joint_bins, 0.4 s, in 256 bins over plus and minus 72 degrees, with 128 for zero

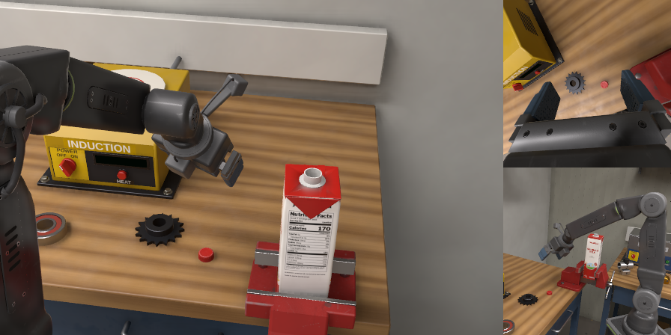R joints -39 3 119 0 18 -163, 377 245 198, 49 40 -77, 43 -88 -19, 94. Camera -29 -396 699, 51 65 -56, 80 -60 2

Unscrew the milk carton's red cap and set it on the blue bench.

128 124 133 126 117 130 255
